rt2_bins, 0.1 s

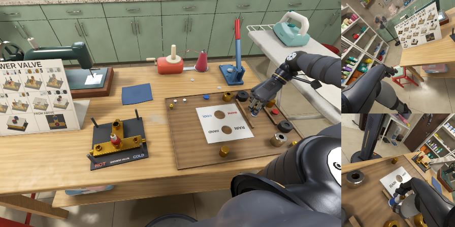R 321 -591 79, 0 0 -100, 4 100 0, 15, tips 15 31 124, 24 62 125, 6 61 125, -10 41 58, -21 40 53. L 291 466 314, 0 0 -100, -98 -18 0, 96, tips 15 12 123, 21 -106 124, 4 -106 125, -13 -107 122, -28 -104 102. Base. Head -30 50. Camera 116 -39 593, 56 -32 -77, -50 -87 0

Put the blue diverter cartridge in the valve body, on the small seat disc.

0 136 145 130 128 128 128 253 128 128 128 128 128 128 128 128 128 128 128 128 128 128 128 128 128 128 128 128 128 0 128 128 128 128 128 128 128 128 128 128 128 128 128 128 128 128 128 128 128 128
